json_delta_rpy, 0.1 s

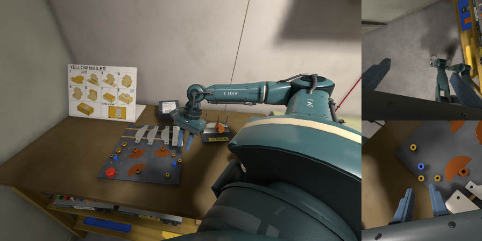R 338 -361 86, -3 36 -93, 100 8 0, 28. L 402 421 359, 0 0 -100, 0 -100 0, 110. Base. Head -48 37. Camera 87 -65 499, 53 -59 -60, -74 -67 0

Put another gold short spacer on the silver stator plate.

{"right": {"position": {"x": -0.9, "y": 6.1, "z": -7.1}}}
